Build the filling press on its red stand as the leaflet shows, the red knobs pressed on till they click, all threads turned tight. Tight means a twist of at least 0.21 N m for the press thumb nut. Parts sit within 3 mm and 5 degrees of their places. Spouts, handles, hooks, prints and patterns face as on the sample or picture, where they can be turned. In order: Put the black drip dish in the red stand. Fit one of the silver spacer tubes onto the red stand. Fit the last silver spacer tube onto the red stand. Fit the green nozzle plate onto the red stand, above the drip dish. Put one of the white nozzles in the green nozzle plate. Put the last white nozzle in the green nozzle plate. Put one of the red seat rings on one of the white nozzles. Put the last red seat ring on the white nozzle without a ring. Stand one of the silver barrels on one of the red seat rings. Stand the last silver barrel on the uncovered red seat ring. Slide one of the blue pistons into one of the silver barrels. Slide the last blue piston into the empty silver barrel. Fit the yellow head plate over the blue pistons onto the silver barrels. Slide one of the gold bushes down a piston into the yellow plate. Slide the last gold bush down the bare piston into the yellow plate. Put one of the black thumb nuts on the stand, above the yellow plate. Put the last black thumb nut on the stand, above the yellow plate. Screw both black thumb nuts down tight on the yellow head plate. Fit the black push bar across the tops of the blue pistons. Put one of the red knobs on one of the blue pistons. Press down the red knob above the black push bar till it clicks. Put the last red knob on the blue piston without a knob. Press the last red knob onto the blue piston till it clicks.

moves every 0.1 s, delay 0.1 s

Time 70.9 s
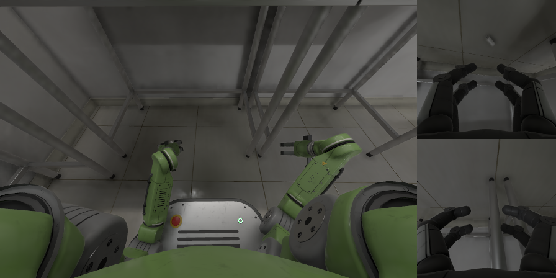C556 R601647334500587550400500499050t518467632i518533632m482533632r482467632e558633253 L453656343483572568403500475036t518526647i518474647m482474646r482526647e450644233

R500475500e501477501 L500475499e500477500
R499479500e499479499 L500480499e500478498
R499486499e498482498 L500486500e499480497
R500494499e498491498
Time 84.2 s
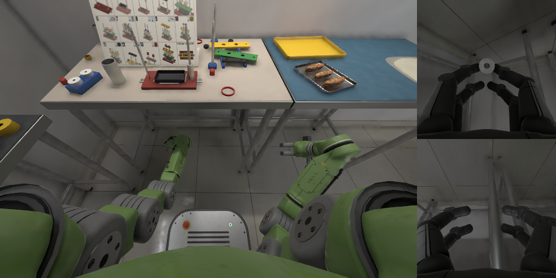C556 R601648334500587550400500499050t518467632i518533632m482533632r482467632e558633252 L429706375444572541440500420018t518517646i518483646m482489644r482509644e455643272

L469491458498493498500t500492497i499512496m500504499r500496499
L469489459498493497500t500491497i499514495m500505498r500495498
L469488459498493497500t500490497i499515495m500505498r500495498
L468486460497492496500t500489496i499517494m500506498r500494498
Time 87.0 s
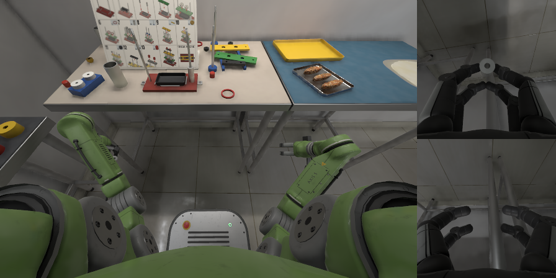C556 R601648334500587550400500499050t518467632i518533632m482533632r482467632e558632252 L383651323482598503481500402017t518516646i518483646m482493643r482505643e434625267

R500478499e500479500 L500477499e499478500
R500475499e501477501 L500474499e499475500
R500472499e501475502 L500472499e499473501
R500472500e501475502 L500473499e499474501
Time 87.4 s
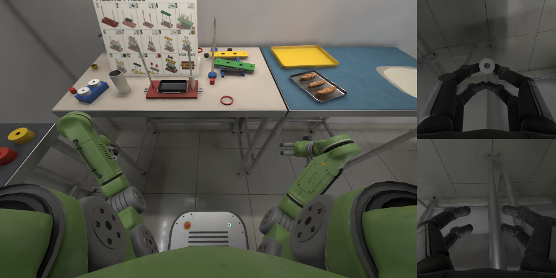C556 R601647334500587550400500499050t518467632i518533632m482533632r482467632e559632253 L383650324482598504481500402017t518516646i518483646m482493643r482505643e434624267

R500475500e501477501 L500475499e499476501
R500478499e500478500 L500478499e500478500
R500477499e500478500 L500477499e500477500
R500477499e500477500 L501477499e499477501
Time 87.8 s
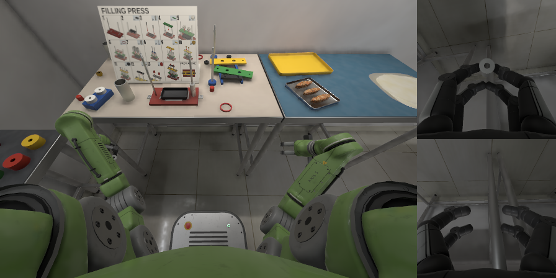C556 R601647334500587550400500499050t518467632i518533632m482533632r482467632e559631253 L383649323482598503481500402017t518516646i518483646m482493643r482505643e434623267

R500477499e500477500 L501477499e499477501
R500478499e500478500 L500477500e499477501
R501477500e501478501 L500477500e499477501
R501478500e500478500 L500478499e500478500
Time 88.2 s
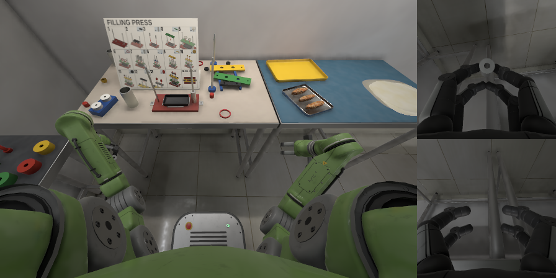C556 R601646334500587550400500499050t518467632i518533632m482533632r482467632e559631253 L383649324482598503481500402017t518516646i518483646m482493643r482505643e434623267

R500478499e500478500 L500477499e500478500
R500477499e500478500 L500477499e499478501
R500478499e500478500 L500478499e499478501
R500478499e500478500 L501478499e500478500
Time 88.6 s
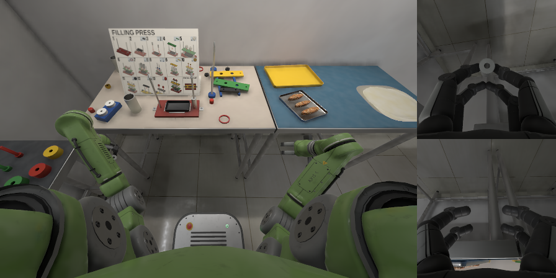C556 R601646334500587550400500499050t518467632i518533632m482533632r482467632e559631253 L383649323482598503481500402017t518516646i518483646m482493643r482505643e434623267

R500479499e500479500 L501478499e500478500
R500478499e500479500 L500477499e499478501
R500479499e500479500 L500479499e499479501
R500478499e500479500 L500478499i499516494e499478501
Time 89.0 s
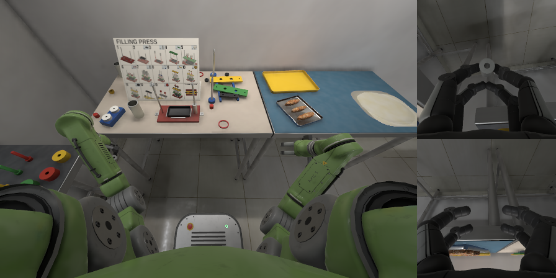C556 R601646334500587550400500499050t518467632i518533632m482533632r482467632e559631253 L383649323482598503481500402017t518516646i518483646m482493643r482505643e434623267

R500478499e501478501 L500477499e499478501
R501479499e500479500 L500478499e499479501
R501479499e500479500 L501479499e500479500
R500479499e500479500 L501479499e500479500
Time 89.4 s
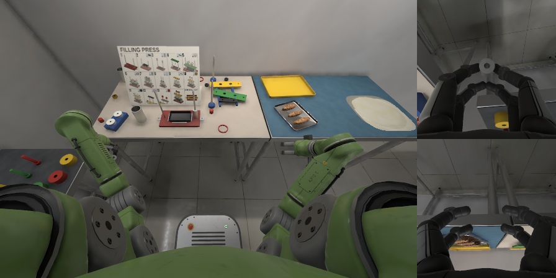C556 R601646334500587550400500499050t518467632i518533632m482533632r482467632e559631253 L383649323482598503481500402017t518516646i518483646m482493643r482505643e434623267

R500479499e500479500 L500479499e499479501
R500478499e500479501 L500478499i499516494e499478501
R500478499e501479501 L500477499i499516494e499477501
R500479499e500479501 L500478499i499516494e499478501
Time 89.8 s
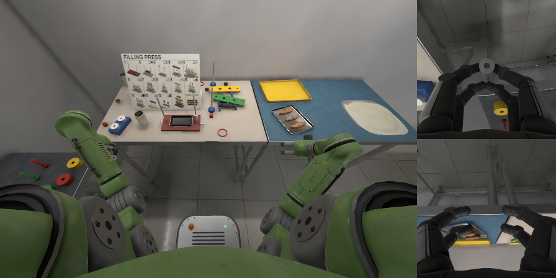C556 R601646334500587550400500499050t518467632i518533632m482533632r482467632e559631253 L383649323482598503481500402017t518516646i518483646m482493643r482505643e434623267

R500479500e500479500 L500479499i499516494e499479501
R500479500e500479500 L500479499i499516494e500480501
R500479499e500480500 L501479499i499516494e500479501
R501480498e500480500 L501479499i499516494e500479501
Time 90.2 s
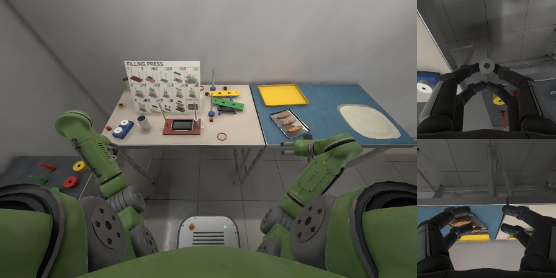C556 R601646334500587550400500499050t518467632i518533632m482533632r482467632e559631253 L383649323482598503481500402017t518516646i518483646m482493643r482505643e434623267

R501481499e500480500 L500481499i499516494e500480501
R500484499e499482499 L500484499i499516494e499483501
R500487499e499485499 L500487499i499516494e500486500
R500491499e499489499 L500490499i499516494e500490501
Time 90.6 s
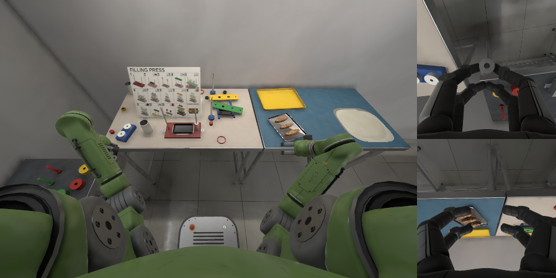C556 R601647334500587550400500499050t518467632i518533632m482533632r482467632e558632252 L383650323482598503481500402017t518516646i518483646m482493643r482505643e434624267

R500495499e500494500 L500494499i499516494e500494500
Li499516494e499497500
Li499516494
Li499516494
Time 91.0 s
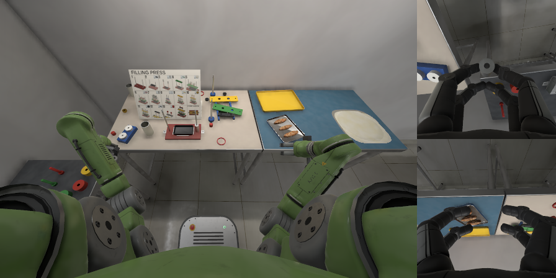C556 R601648334500587550400500499050t518467632i518533632m482533632r482467632e558633252 L383650323482598503481500402017t518516646i518483646m482493643r482505643e434625266

Li499516494
Li499516494
Li499516494 B502501500
Li499516494 B508503500
R500499500 L500499500i499516494 B518506500
Li499516494 B528510500
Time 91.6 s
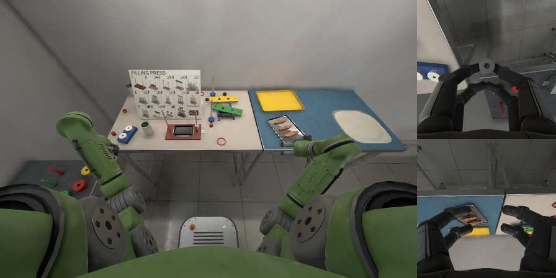C556 R600647335500586550400500499050t518467632i518533632m482533632r482467632e557633255 L383650324482598504481501402017t518516646i518483646m482493643r482505643e433625270

Li499516494 B538514500
L498502505499500499500i498516494 B546516500
Li498516494 B551518500
Li498516494 B554519501
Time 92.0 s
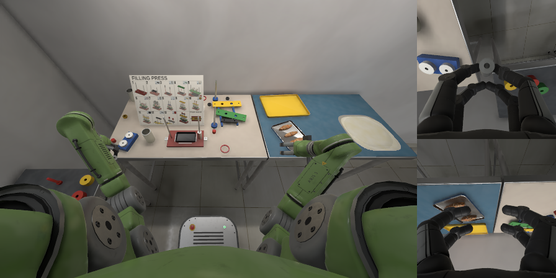C556 R601647334500587550400500499050t518467632i518533632m482533632r482467632e557633256 L383650324483598504481500402017t518516646i518483646m482493643r482505643e433625270

L501500499i498516494 B555520501
Li498516494 B555520500
Li498516494 B552518500
Li498516494 B547516500
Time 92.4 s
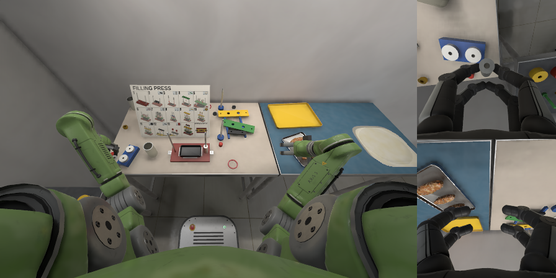C556 R601647334500587550400500499050t518467632i518533632m482533632r482467632e557632254 L384650323483598503481500402017t518516646i518483646m482493643r482505643e433625269

Li498516494 B539514500
Li498516494 B531511500
Li498516494 B521508501
Li498516494 B511504500
